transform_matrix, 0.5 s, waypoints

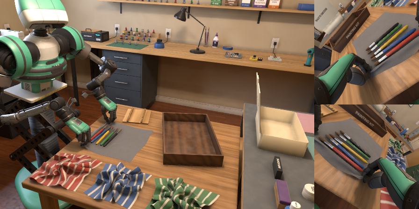R 398 -183 754, -2 1 -100, 100 9 -2, 0, tips 16 48 121, 24 56 125, 5 51 122, -10 43 56, -22 42 51. L 403 49 755, -2 -1 -100, -100 9 2, 0, tips 17 -42 122, 24 -55 125, 6 -52 124, -10 -42 56, -22 -41 51. Base. Camera 1040 -1003 1425, -29 86 -42, 94 34 4
right matrix: -0.090 0.996 -0.021 0.398 0.996 0.091 0.009 -0.183 0.011 -0.020 -1.000 0.754; gripper: 0.000; thumb: 0.016 0.048 0.121; index: 0.024 0.056 0.125; middle: 0.005 0.051 0.122; ring: -0.010 0.043 0.056; little: -0.022 0.042 0.051
left matrix: -0.086 -0.996 -0.023 0.403 -0.996 0.086 -0.007 0.049 0.009 0.022 -1.000 0.755; gripper: 0.000; thumb: 0.017 -0.042 0.122; index: 0.024 -0.055 0.125; middle: 0.006 -0.052 0.124; ring: -0.010 -0.042 0.056; little: -0.022 -0.041 0.051
base: 0.000 0.000 0.000

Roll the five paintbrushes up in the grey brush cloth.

right matrix: -0.091 0.996 -0.023 0.397 0.996 0.091 0.008 -0.182 0.010 -0.023 -1.000 0.771; thumb: 0.017 0.058 0.116; index: 0.022 0.047 0.122; middle: 0.005 0.047 0.120; ring: -0.010 0.042 0.056; little: -0.021 0.042 0.051
left matrix: -0.086 -0.996 -0.025 0.402 -0.996 0.086 -0.006 0.049 0.008 0.025 -1.000 0.772; thumb: 0.018 -0.057 0.116; index: 0.022 -0.045 0.121; middle: 0.006 -0.046 0.121; ring: -0.010 -0.043 0.056; little: -0.022 -0.042 0.051
